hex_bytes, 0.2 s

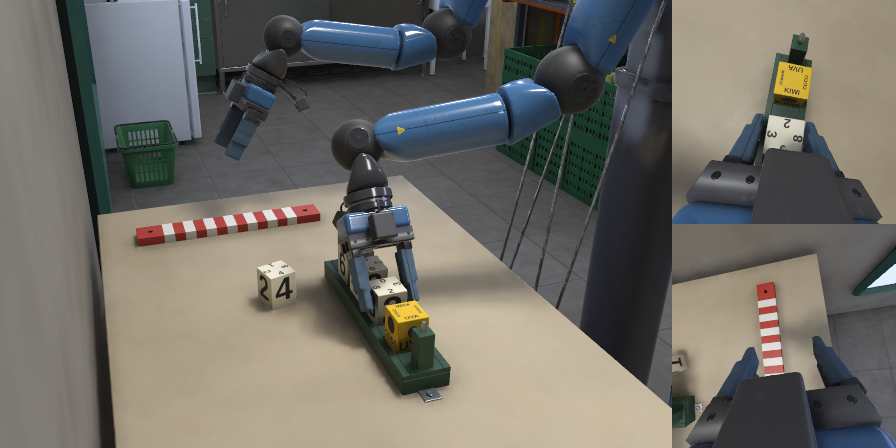R -203 433 1281, -48 85 -23, -36 5 93, 78. L 69 518 868, 19 82 -55, -95 0 -32, 58. Base. Camera 579, 0 42 91, 100 1 0

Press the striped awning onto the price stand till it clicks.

7AE7708F67B17E58122AB8B37FC716800800800633800800800
